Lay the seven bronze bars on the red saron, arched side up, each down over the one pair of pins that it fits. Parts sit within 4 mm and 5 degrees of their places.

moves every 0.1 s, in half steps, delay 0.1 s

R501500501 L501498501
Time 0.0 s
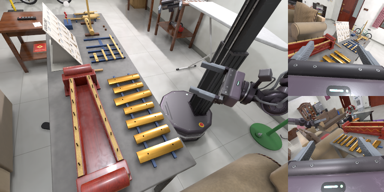C547 R544567490481507402408533520110e606507592 L549571346413507549547480586110e658514356

B504500499
B513499497
B526498494
B537498492
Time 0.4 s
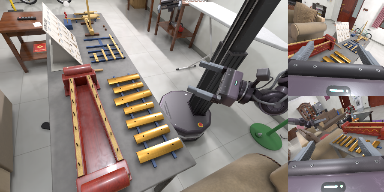C547 R541567490480507402408533521110e604507592 L546570346413507550548480586110e655514356

B545497491
B548497490
B546497490
B539497491
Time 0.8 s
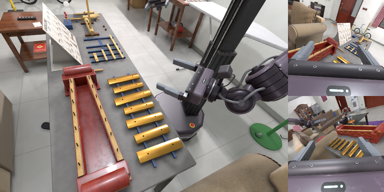C547 R520568491477507403409534524110e589507591 L520571346415507552550479584110e633514354

B530498493
B519499496
hold
R507496501
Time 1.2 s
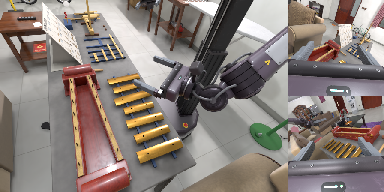C547 R509568492476507403409534525110e577507591 L507571348416507554552480583110e617514353

hold
hold
hold
hold
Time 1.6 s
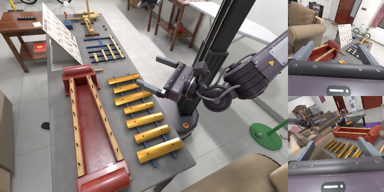C547 R511567492476507403409533525110e578507591 L509570348416507554551480583110e617514353

hold
hold
R506498502
hold
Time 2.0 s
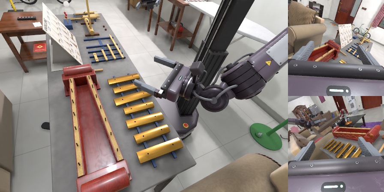C547 R510567492476507403409534525110e577507591 L507571348416507554551480583110e617514352

R502500501 L502500501
R500508500e500510500 L499508502e498510499
R502522501e500524500 L499520502e500522500
R502536501e500536500 L502534501e500536500
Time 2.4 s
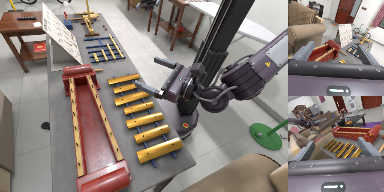C547 R510569492476507403409534525110e577508591 L507572348416507554551480583110e617515352

R502546501e500546497 L504544501e497544500
R502550501e500550497 L503550503e494546501
R502544501e500546497 L502544501e496542499
R502538501e500540500 L502538501e498540499
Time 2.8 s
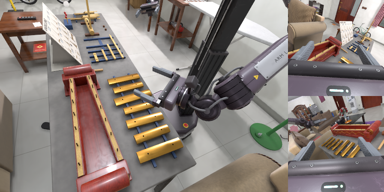C547 R510579492476507403409534525110e577518590 L508583348416507554552480583110e616524352

R503538503e499538502 L502536501e500538500
R503540503e500540500 L502540501e500540500
R500540503e500542500 L503540500e500542500
R502540501e500542500 L503538500e500542500
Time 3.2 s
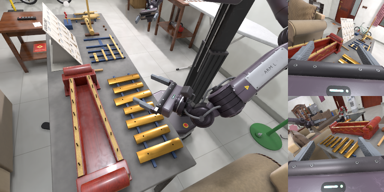C547 R510588492476507403409534525110e577527590 L507592348416507554551480583110e616533352

R502538501e500540500 L502538501e500540500
R502532501e499536502 L503534503e503538500
R502522501e499528504 L503522503e507532501
R502510501 L502508501e504518501
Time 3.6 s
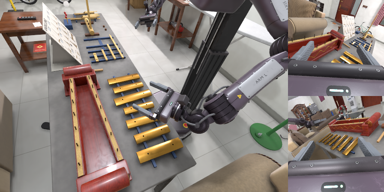C547 R510596492476507403409534525110e577535590 L508600348416507554551480583110e616542352

hold
hold
hold
hold
L500508516498490490460
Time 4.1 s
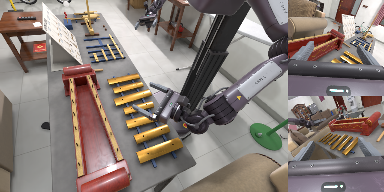C547 R510597492476507403409533525110e577537591 L508600347416507554551480583110e617544352

L500518528494478479460
L503522541492474475460
L504524549492474475500
L503532559493476477466
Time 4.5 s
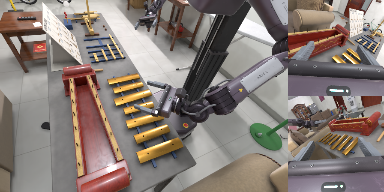C547 R510597492476507403409533525110e577537591 L507604353411520542537477590102e625545359

L503536567493476477500
L504536571495474475500
L506536572495474475500
L508538573492474475500
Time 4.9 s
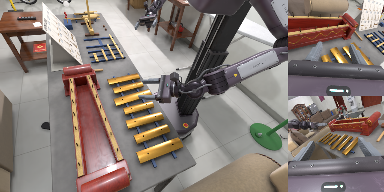C547 R510597492476507403409534525110e577537591 L508611367411538523515477596068e634547369

L508538573492476475500e513532560
L506538572493476477500
L506538572493474477500
L508534566493474474500
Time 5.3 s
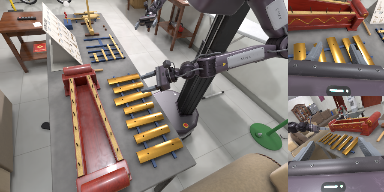C547 R510597492476507403409534525110e577537591 L509620383417555504492481598068e637554382

L508532560493474474500
L508528550493476477500e476538561
L510524542493476477500e466538542
L509518528493474474500e454542522
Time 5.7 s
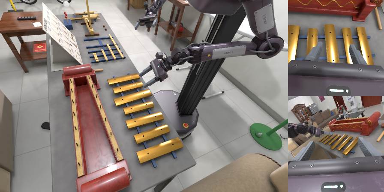C547 R510597492476507403409534525110e577537591 L510627397429569485471490595068e634563397

L509512518493476477500e433542474
L508508506496484486500e449524458
R503498497 Le479508478
hold
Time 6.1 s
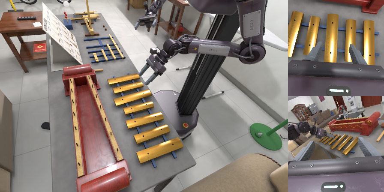C547 R510597492476507403409534525110e577537591 L511630402444578472455500589068e623570395

L503498497500500500500
hold
L500500497
L490512490e488502483
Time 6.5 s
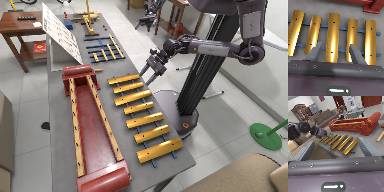C547 R510597492476507403409534525110e577537591 L512630402445579472455500589068e623570394

L480526481e473504463
L469538472e461506453
L461546466e455506451
L459554464e454508465
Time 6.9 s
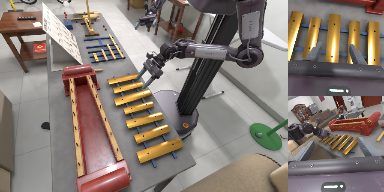C547 R510597492476507403409534525110e577537591 L507635398445578472455500589068e617571388

L462560467
L477560481
L492558494
L501546498
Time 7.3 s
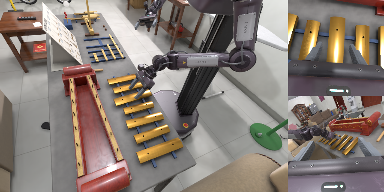C547 R510597492476507403409534525110e577537591 L499648392445578471455501589068e609574384

L503530500
L503514500
hold
hold
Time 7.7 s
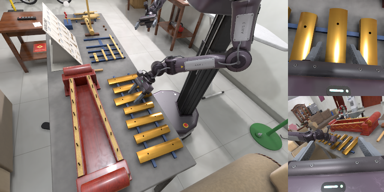C547 R510597492476507403409534525110e577537591 L499656392445579472455500589068e607575386

hold
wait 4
L503498497501500498460
L503498497501500498460
L503500500500500500460
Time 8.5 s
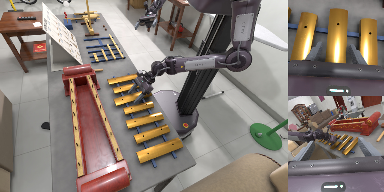C547 R510597492476507403409534525110e577537591 L499655391445579472455500589068e607575386

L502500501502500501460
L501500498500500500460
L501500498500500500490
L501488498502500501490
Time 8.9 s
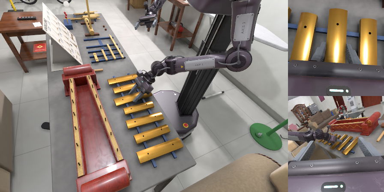C547 R510597492476507403409534525110e577537591 L499656392445579472455500589050e607575386

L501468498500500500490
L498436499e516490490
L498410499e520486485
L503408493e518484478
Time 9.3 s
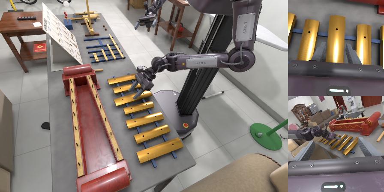C547 R510597492476507403409534525110e577537591 L498646391445579472455500589050e609574384

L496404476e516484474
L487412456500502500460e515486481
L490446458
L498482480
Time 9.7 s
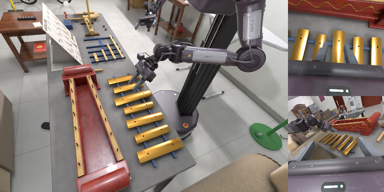C547 R510597492476507403409534525110e577537591 L497627385445579472456500590040e613570379

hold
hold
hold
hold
